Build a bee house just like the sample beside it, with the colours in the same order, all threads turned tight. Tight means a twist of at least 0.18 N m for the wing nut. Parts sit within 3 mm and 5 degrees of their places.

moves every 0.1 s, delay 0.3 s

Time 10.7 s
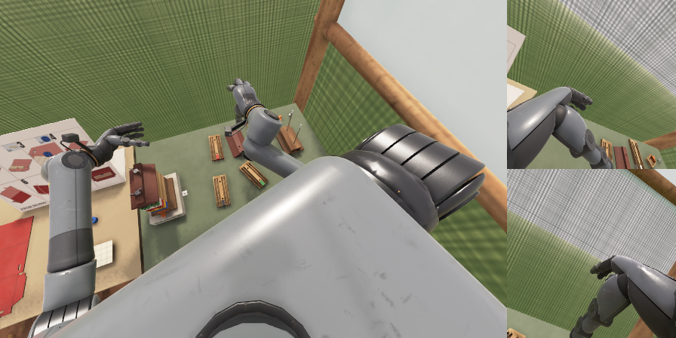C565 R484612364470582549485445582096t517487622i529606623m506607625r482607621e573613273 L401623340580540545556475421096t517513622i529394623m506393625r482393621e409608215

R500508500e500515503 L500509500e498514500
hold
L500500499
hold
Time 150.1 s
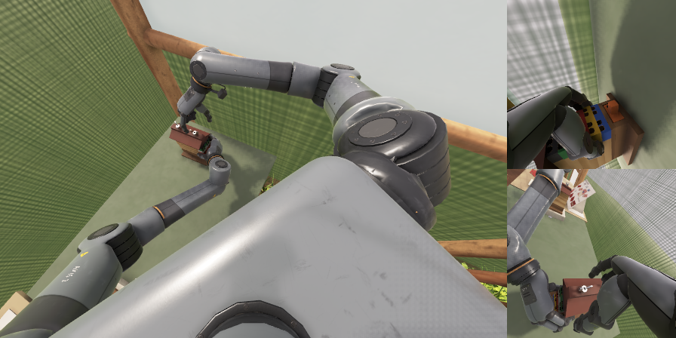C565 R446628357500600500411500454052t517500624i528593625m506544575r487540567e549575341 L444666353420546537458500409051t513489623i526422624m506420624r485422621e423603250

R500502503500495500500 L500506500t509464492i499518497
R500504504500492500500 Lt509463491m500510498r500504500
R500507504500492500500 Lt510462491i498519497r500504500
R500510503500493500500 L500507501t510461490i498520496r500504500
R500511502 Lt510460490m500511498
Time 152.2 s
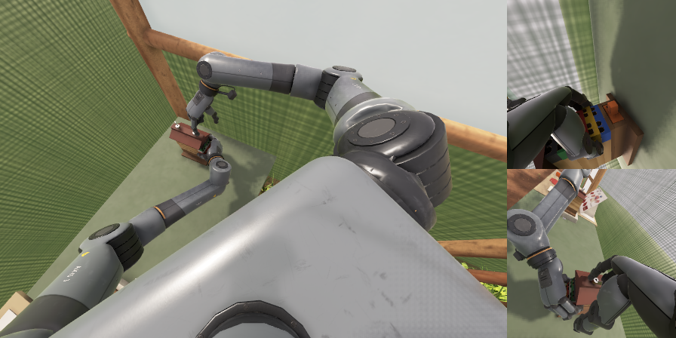C565 R450634358499600500418500443049t517500624i527587626m506544575r487540567e548577340 L443666354420546538458501409050t512489623i526423625m506420624r485422621e423603250

R501501522i500504499
R510501518
R516501510i500498500 L499507500
R519501501i500496501
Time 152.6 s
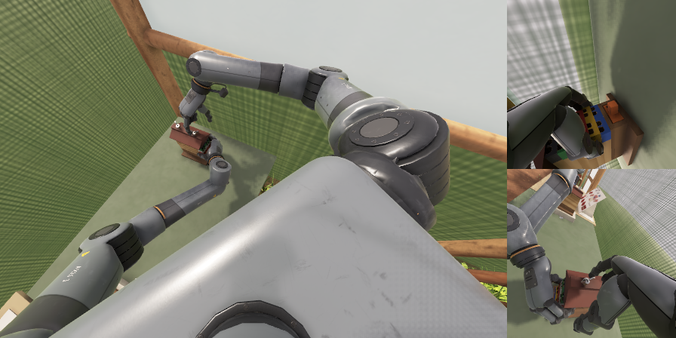C565 R445634362500600500418500442053t517500624i528594625m506544575r487540567e542577341 L444666354420546538457500409050t512488623i526422625m506420624r485422621e423603251

R518501493i499494501 Lt510460490
R511502485i499493502 Lt507460490
R503503480i499493501e510499499
R494505481i500495501 L494507502
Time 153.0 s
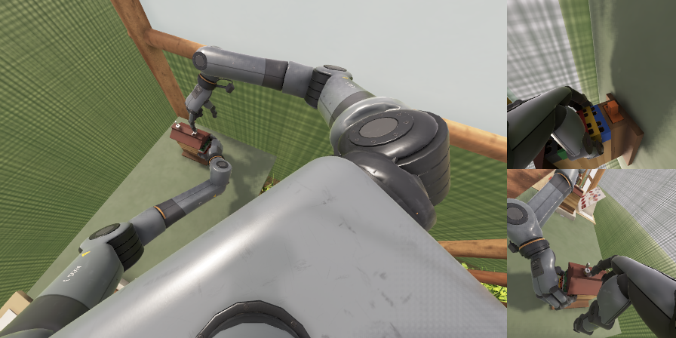C565 R452634365499600501418500443055t517500624i528598624m506544575r487540567e549576340 L445666353420546538457500410050t512489623i526423625m506420624r485422621e423603250

R486506485
R481506493i500505500
R482505503i501505500
R489504510i501508499
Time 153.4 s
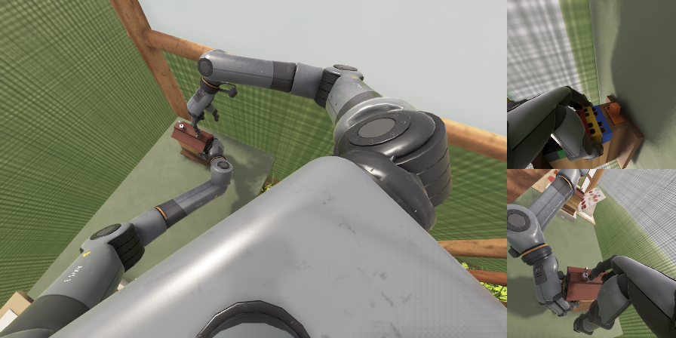C565 R450633359498600501417499444049t517500624i527588626m506544575r487540567e549576340 L444666353420546538458500409050t511489623i526423625m506421624r485423621e422604250

R497502517i501505499 L499505500
R506500518i500502499 L498506500
R512501514
R517501506 L498507500
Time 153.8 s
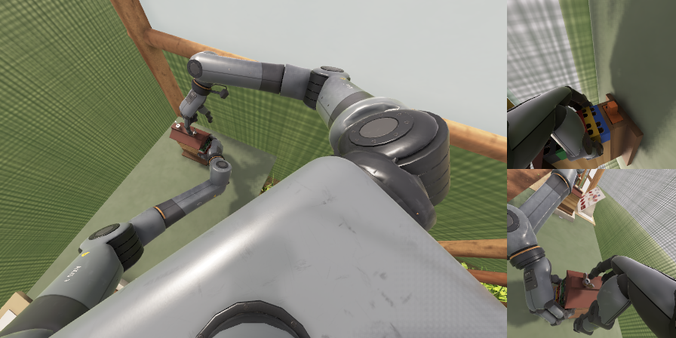C565 R445634362500600500418500443052t517500624i528592625m506544575r487540567e542576341 L444666354420547538457500410050t511489623i526423625m506420624r485422621e423603250

R518501497
R515501489i500496501
R509502482
R498503481 L497507500
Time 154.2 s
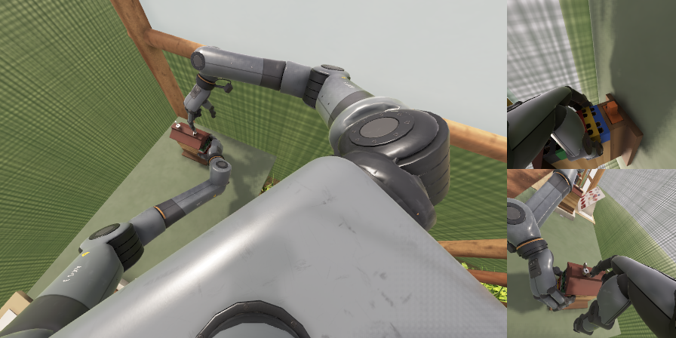C565 R451634366499600500418500443053t517500624i528596624m506544575r487540567e547576341 L444666354420547538457501410050t511489623i526423625m506420624r485422621e423603250

R488501484
R482501492i500503500e487499503
R479501501
R482501511i501505499
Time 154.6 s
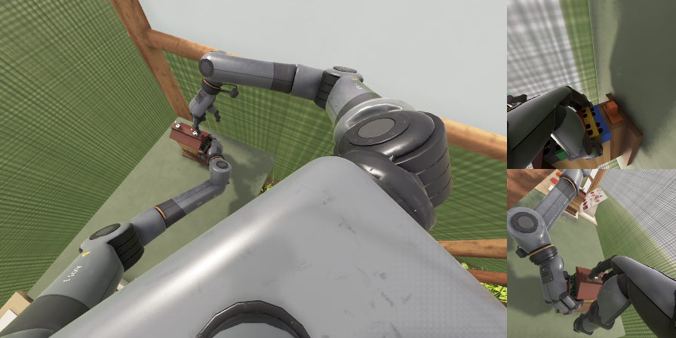C565 R453634360499600501418500443050t517500624i527590625m506544575r487540567e550577340 L444666354420546538457501410050t511489623i526423625m506420624r485422621e423604250

R489501517i501505499
R499500521
R508501520
R514501513
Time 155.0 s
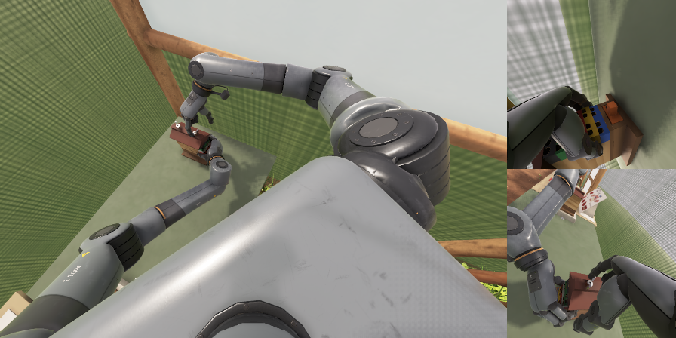C565 R445634360500600500418500442052t517500624i528593625m506544575r487540567e542576341 L444666354420546538457501410050t511489623i526423625m506420624r485422621e423603250

R519501505i500497501
R518501495i500495501
R513502487i499494501
R505503481i499493501
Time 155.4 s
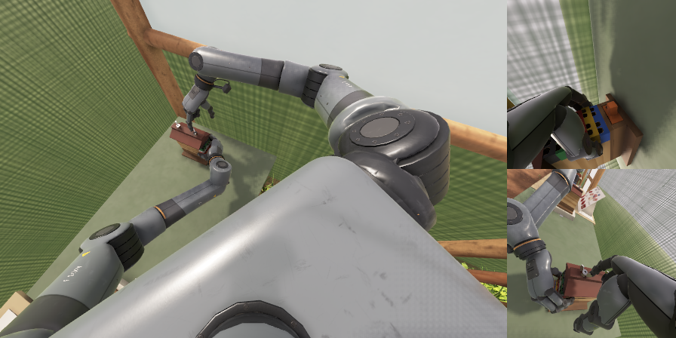C565 R448634366499600500418500443054t517500624i528598624m506544575r487540567e544576341 L444666354420546538457501410050t511489623i526423625m506420624r485422621e423603250

R497505479
R488506482 L492507502
R482506488i501507499
R480506497i501512499
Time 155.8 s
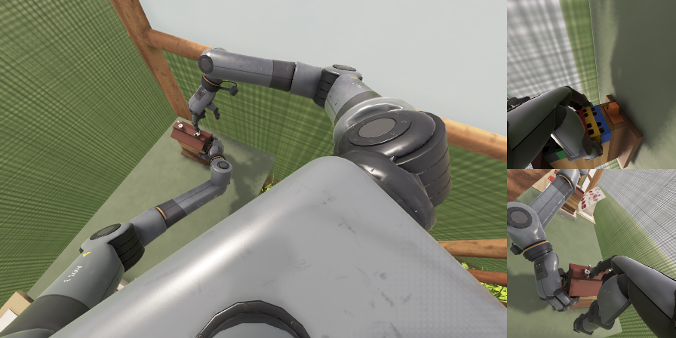C565 R452633362498600502417499444049t517500624i527587626m506544575r487540567e550576340 L445666353420546538457501410050t511489623i526424625m506421624r485423621e423604250

R484505508i501509499 L495505501
R493502514
R503500519i500501500 L498505500
R511500516i500498500 L498506500
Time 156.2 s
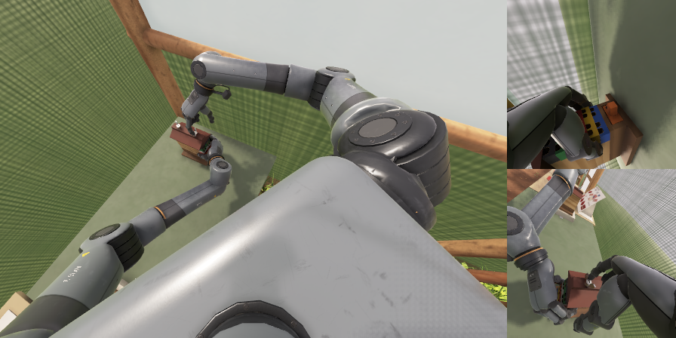C565 R446634359500600500418500443052t517500624i528592625m506544575r487540567e544577340 L444666353420547538457500410050t511489623i526423625m506421624r485422621e423603250

R516501509 L498507500
R517501499e518496500
R517501494
R511497494
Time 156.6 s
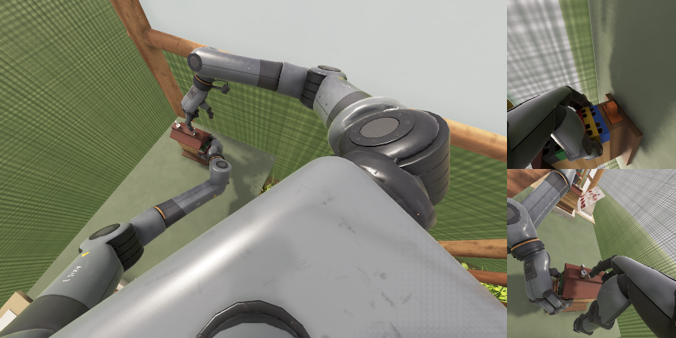C565 R447634365499600500418500443053t517500624i528594625m506544575r487540567e542576341 L444666353420547538457500410050t511489623i526423625m506420624r485422621e423603250

R505492497i500498501
R500489499i500499501
R497489499
R492493489
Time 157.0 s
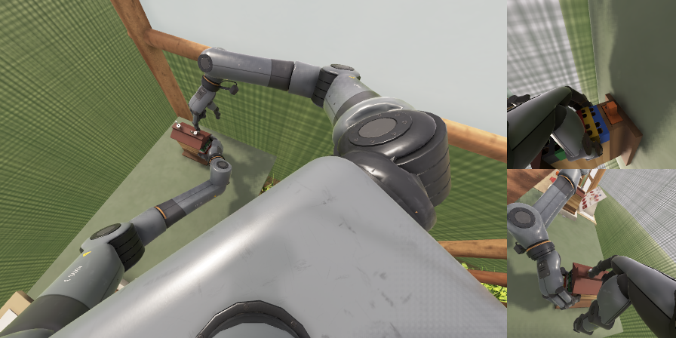C565 R453634364500600501418500443052t517500624i528593625m506544575r487540567e549575341 L444667354420546538457501410050t510489623i526423625m506420624r485422621e423604250

R488498479i500501500
R491501484
Ri500501499
R499501501
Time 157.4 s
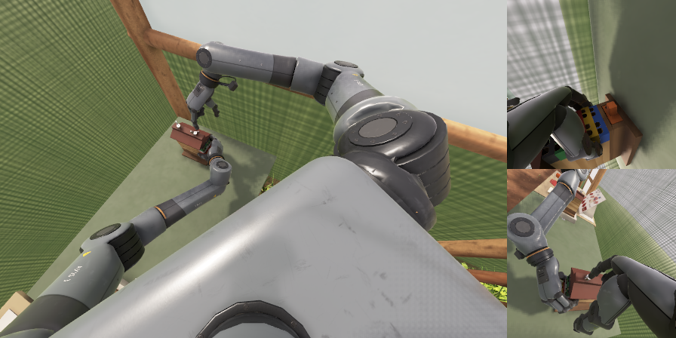C565 R452629360500600500418500443051t517500624i528592626m506544575r487540567e550574341 L444667354420546538457501410050t510489623i526423625m506420624r485422621e423604250

hold
hold
hold
R499501503
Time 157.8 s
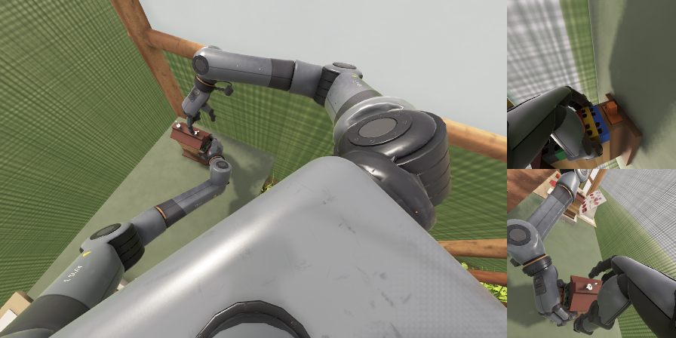C565 R450629357500600500418500443052t517500624i528593625m506544575r487540567e550575341 L444667354420546538457501410050t510489623i526423625m506420624r485422621e423604250

R499502503
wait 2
R499501502
hold
R497502503500498500500
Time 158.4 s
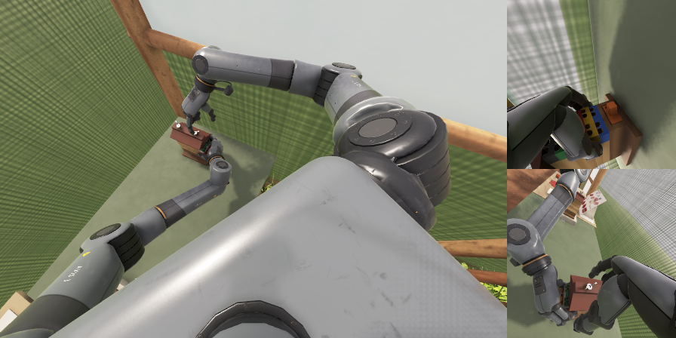C565 R450629357500600500418500443052t517500624i528593625m506544575r487540567e550575341 L444667354420546538457501410050t510489623i526423625m506420624r485422621e423604250

R493503504500493500500
R491506504499491499500
R492509504499493499500
R494511503500495500500
R497512502
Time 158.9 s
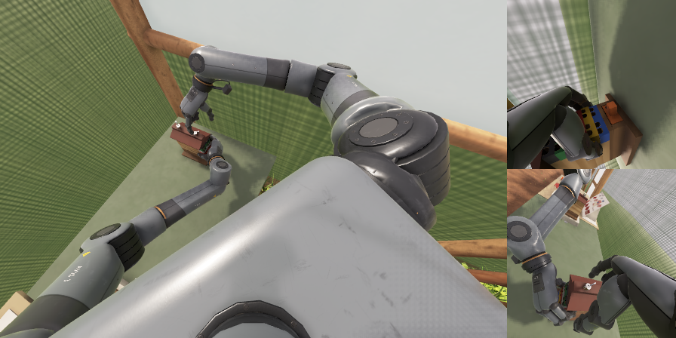C565 R448630358500600500422500437052t517500624i528593625m506544575r487540567e547575341 L444667354420546538457501410050t510489623i526423625m506420624r485422621e423604250

R497509506
R492505512
R491502517
R497501519
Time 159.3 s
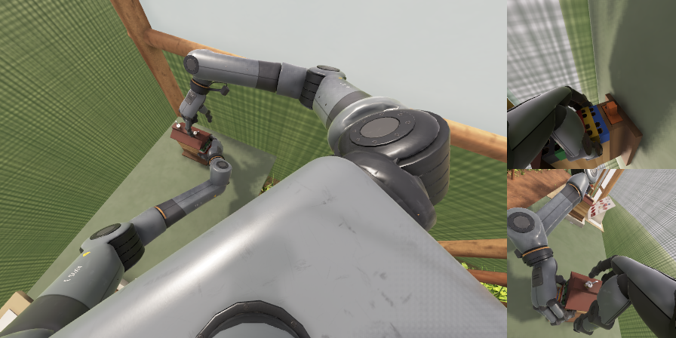C565 R446634359500600500426500433052t517500624i528593625m506544575r487540567e541576341 L444667354420546538457501410050t510489623i526423625m506420624r485422621e423604250

R506501519
R513501514i500497501
R518501506500500499500
R518501498e520497501
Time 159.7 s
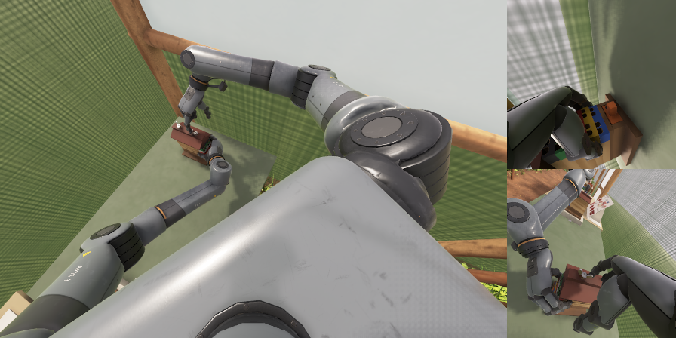C565 R445635366500600500426500433053t517500624i528595624m506544575r487540567e536576341 L444667354420547538457501410050t510489623i526423625m506420624r485422621e424604251

R514502491i500495501
R508502484i500495501
R499502482
R490502484
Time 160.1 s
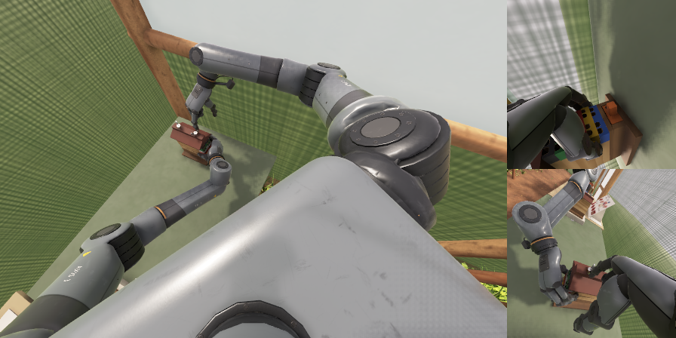C565 R452635366500600500426500433052t517500624i528592625m506544575r487540567e543575341 L444667354420546538457501410050t510489623i526423625m506420624r485422621e423604250

R483501491i500503499
R479501499i501505499
R481501508i501507499
R486501517i501506499
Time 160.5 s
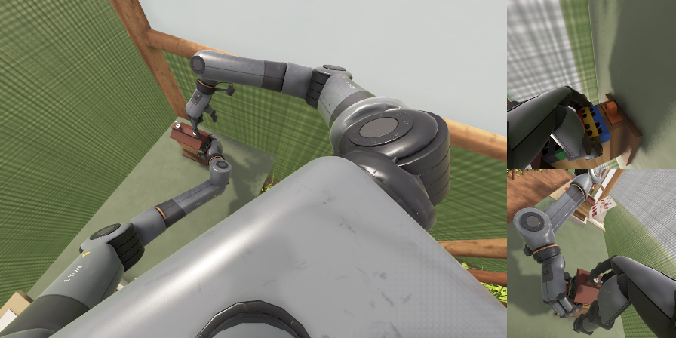C565 R450635359501600500426500433049t517500624i527587626m506544575r487540567e545576341 L444667354420546538457501410050t510489623i526423625m506420624r485422621e423604250

R494500521i500504499
R503500521
R511501516
R517501508i500497501
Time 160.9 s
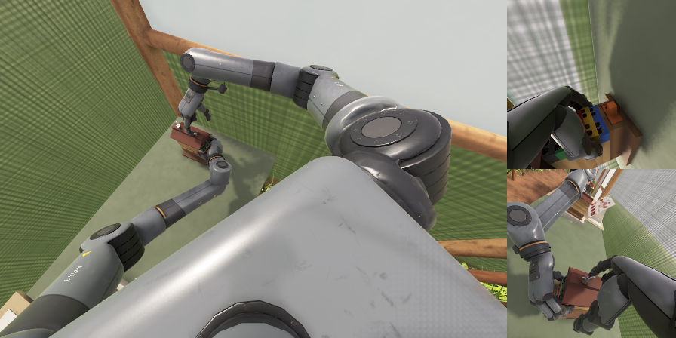C565 R444635364501600500426500432054t517500624i528596624m506544575r487540567e536576341 L444667354420547538457501410050t510489623i526423625m506420624r485422621e423604251

R518501499i500495501
R516502491i499494501
R510502485i499494501e518499500
R501502482 L497507500t510460490m500511497
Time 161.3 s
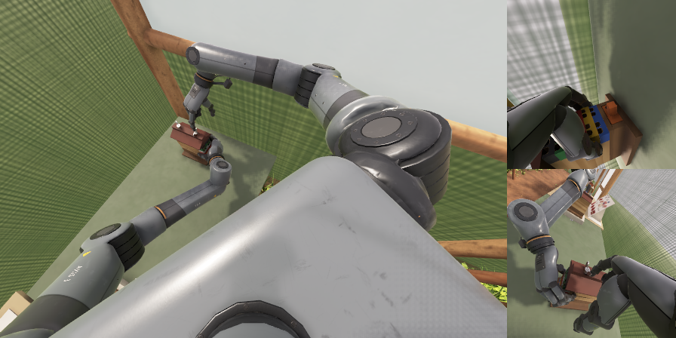C565 R450635367500600500426500433054t517500624i528597624m506544575r487540567e541576341 L444667354420547538457501410050t510489623i526423625m506421624r485422621e423604250

R491501483
R484502488 L497506500
R480502497i501505500
R480502506i501508499
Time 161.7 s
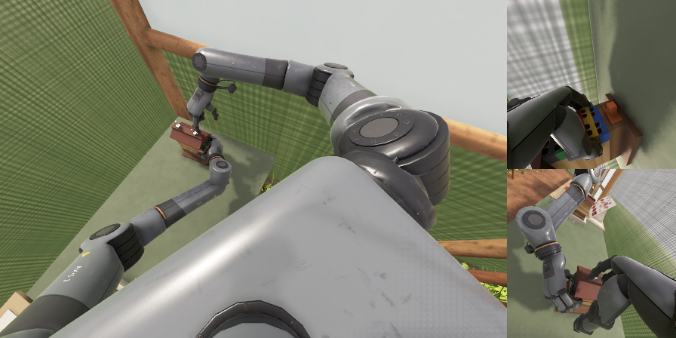C565 R451634360500600500426501433049t517500624i527587626m506544575r487540567e545575341 L444666354420546538457501410050t510489623i526423625m506421624r485422621e423604250

R482499510i501512499
R485495508i501513499 L499508499
R488491506i501514498
R491488505i501514498
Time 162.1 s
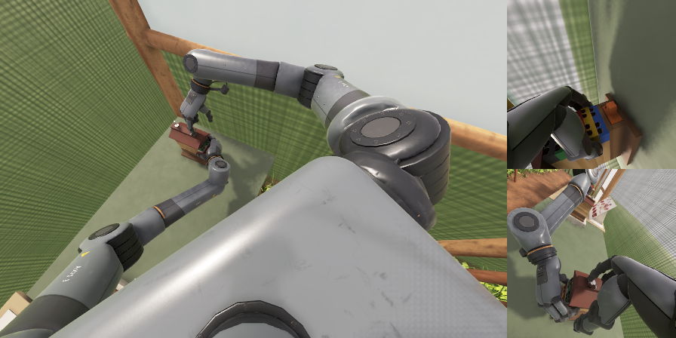C565 R446634360501600499427500431048t517500624i527585626m506544575r487540567e538576342 L442666354420546538457500410050t510489623i526423625m506420624r485422621e422603251

R492489503i502515497
R493492503i501514498
R498499502i500499500 L501506499
Ri499493501
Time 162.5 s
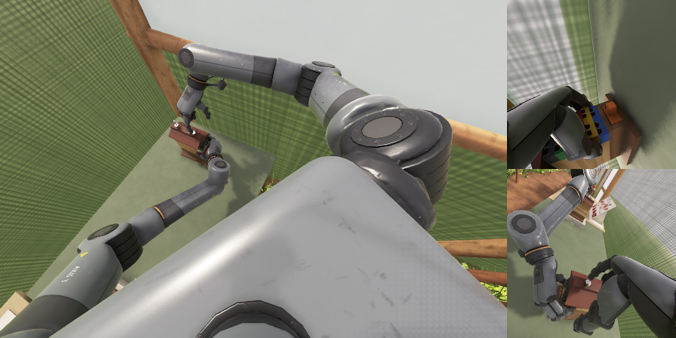C565 R444630361501600500427500432054t517500624i528597624m506544575r487540567e537574342 L443666354420546538457501410050t510489623i526423625m506420624r485422621e422603250

Ri499492501 L501507499
R501501502 L501507499499500500500
Lt509460491
R498500502500502500500
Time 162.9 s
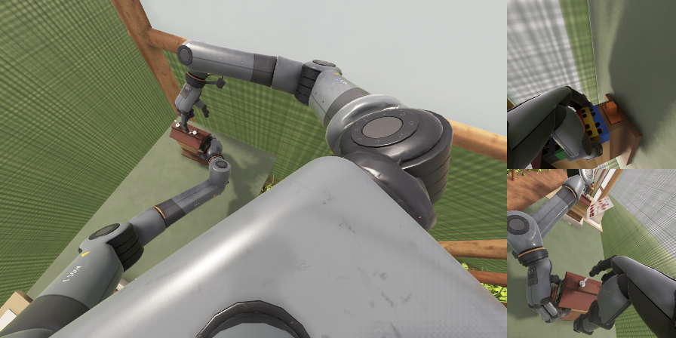C565 R444629361501600500426500433053t517500624i528595624m506544575r487540567e538574342 L443666354420546538457500410050t510489623i526423625m506420624r485422621e423603250

R496499502500505500500
R492498503500509500500
R488498504500512501500
R485498505500514501500
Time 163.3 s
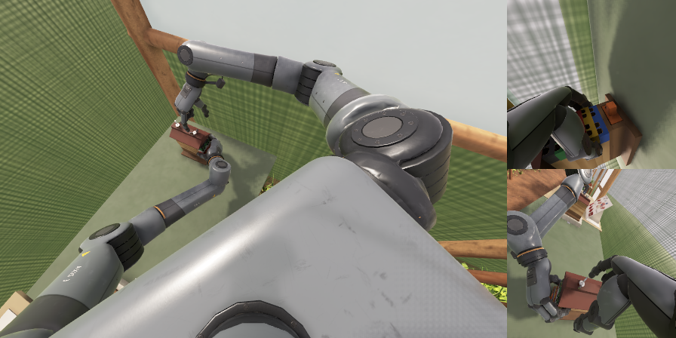C565 R444629361501600500425500434052t517500624i528593625m506544575r487540567e538574342 L444666354420546538457501410050t510489623i526423625m506420624r485422621e423603250

R485498505499515500500
R485499506500514500500 L501507499
R483501506500514500500e494498500
R482502506500512500500
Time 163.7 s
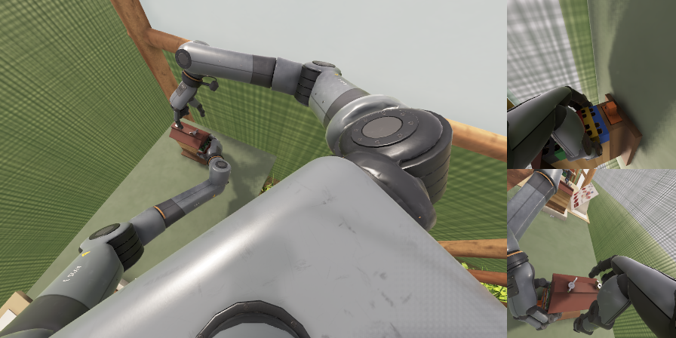C565 R438628363500600499412500452052t517500624i528593625m506544575r487540567e538574342 L443666354420546538457501410050t510489623i526423625m506420624r485422621e423603250

R483501506500509500500
R488502504500505500500
L501506499
R499501502
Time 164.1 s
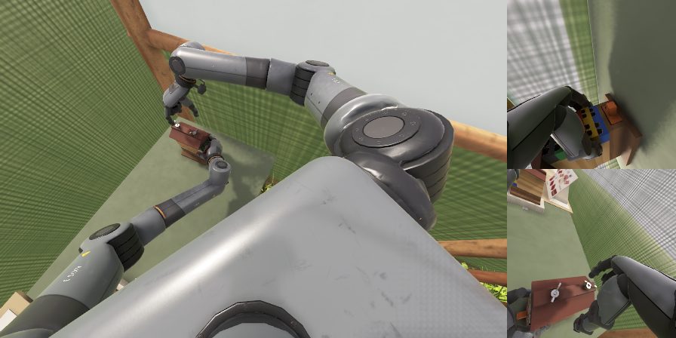C565 R430628365501600499405501468052t517500624i528593625m506544575r487540567e533574342 L443667354420546538457501410050t510489623i526423625m506420624r485422621e423603250

hold
hold
hold
R498502505500496500500
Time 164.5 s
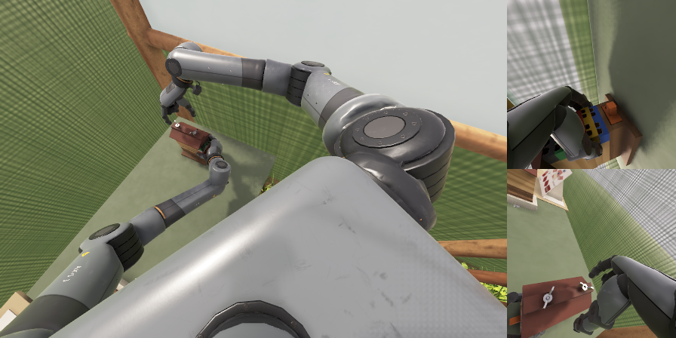C565 R429628365501600499405501470052t517500624i528593625m506544575r487540567e532574341 L443667354420546538457501410050t510489623i526423625m506420624r485422621e423603250

R496505510500492500500
R495508510500491500500
R496510507500493500500
R498511504
R501511504500499500500
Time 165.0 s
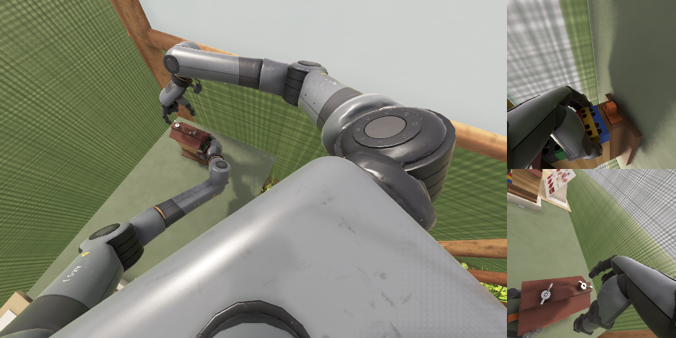C565 R428629367500600500407500464052t517500624i528593625m506544575r487540567e529574341 L443667354420546538457501410050t510489623i526423625m506420624r485422621e423603250

R504508510
R506503516
R512501515
R517501509
